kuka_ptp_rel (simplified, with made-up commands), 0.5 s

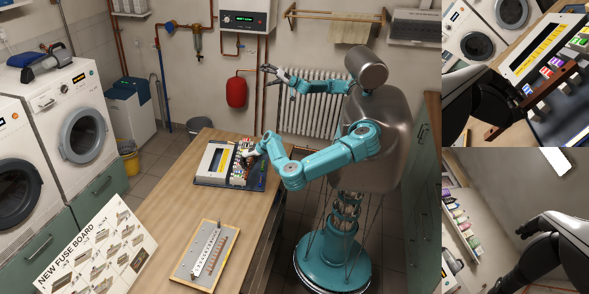R joints 37 61 -35 135 -29 -49 63, 529 -257 1294, 97 -11 -22, 25 32 91, 96, tips 15 -12 123, 21 106 124, 4 106 125. L joints 70 35 -83 105 34 -77 75, 517 127 974, 0 0 -100, -100 -2 0, 5, tips 16 -38 124, 22 -58 125, 4 -59 125. Torso joints 389. Base. Camera 254 1379 2014, 25 -77 -58, -96 -29 -3

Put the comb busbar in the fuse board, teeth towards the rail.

R: PTP_REL {A1 0.07, A2 -0.01, A3 0.00, A4 -0.02, A5 0.07, A6 0.00, A7 -0.05}
L: PTP_REL {A1 1.76, A2 15.57, A3 0.61, A4 -6.83, A5 12.99, A6 19.91, A7 -23.68}
L: GRIP(0.0)
